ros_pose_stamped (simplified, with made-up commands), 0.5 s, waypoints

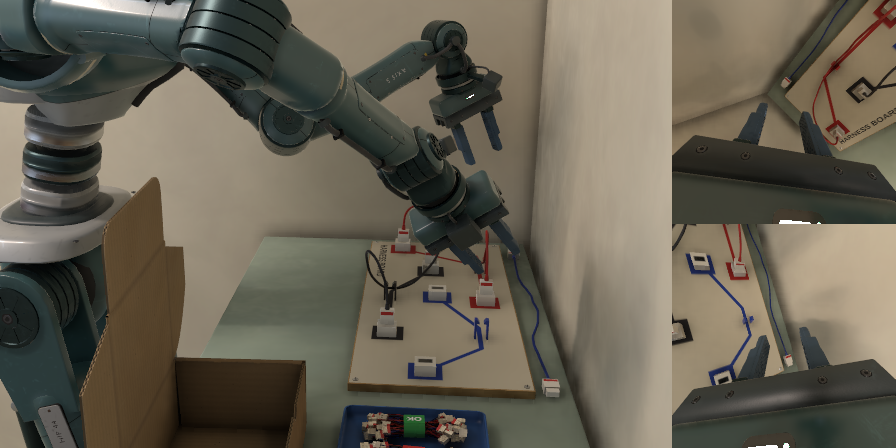R 589 -86 945, 53 46 -71, 83 -8 56, 43. L 597 328 987, 36 13 -92, -82 -42 -38, 46. Base. Camera 492 -1166 1335, -10 95 -31, 99 10 0
right_pose: {position: {x: 0.5891, y: -0.0862, z: 0.9453}, orientation: {x: 0.632, y: 0.677, z: 0.376, w: 0.039}}
right_gripper: {position: 0.0433}
left_pose: {position: {x: 0.5973, y: 0.3277, z: 0.9874}, orientation: {x: -0.835, y: 0.516, z: -0.119, w: 0.153}}
left_gripper: {position: 0.0458}
base: {forward: 0.0000, left: 0.0000, turn_left: 0.000}

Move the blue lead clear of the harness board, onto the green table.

right_pose: {position: {x: 0.6039, y: -0.0961, z: 0.8779}, orientation: {x: 0.637, y: 0.681, z: 0.358, w: 0.039}}
left_pose: {position: {x: 0.6086, y: 0.3252, z: 0.9181}, orientation: {x: -0.799, y: 0.574, z: -0.120, w: 0.133}}
